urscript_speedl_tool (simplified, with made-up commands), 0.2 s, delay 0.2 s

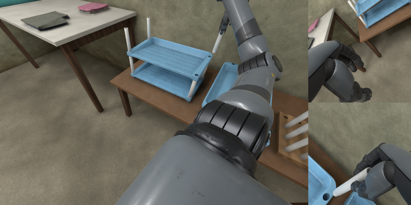R 374 261 735, -1 100 0, 37 0 93, 12, tips 18 33 123, 25 61 125, 6 60 124, -14 42 57. L -508 196 113, 0 100 0, -32 0 -95, 47, tips 17 -15 123, 26 -78 124, 6 -79 124, -15 -78 121. Base. Head -50 50. Camera 1129, 0 77 64, 100 0 0

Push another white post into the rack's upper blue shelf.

right: speedl(in_tool([0.044, -0.052, 0.023, -0.08, 0.00, 0.00]), a=5)
right: rq_move(255)
right: set_thumb([0.000, 0.000, 0.000])
right: set_index([0.000, 0.000, 0.000])
right: set_middle([0.000, 0.000, 0.000])
right: set_ring([0.000, 0.000, 0.000])
left: speedl(in_tool([0.000, 0.000, 0.000, 0.00, 0.00, 0.00]), a=5)
left: rq_move(129)
left: set_thumb([0.000, 0.000, 0.000])
left: set_index([0.000, 0.000, 0.000])
left: set_middle([0.000, 0.000, 0.000])
left: set_ring([0.000, 0.000, 0.000])
set_base([0.000, 0.000, 0.00])
set_head([0.00, 0.00])
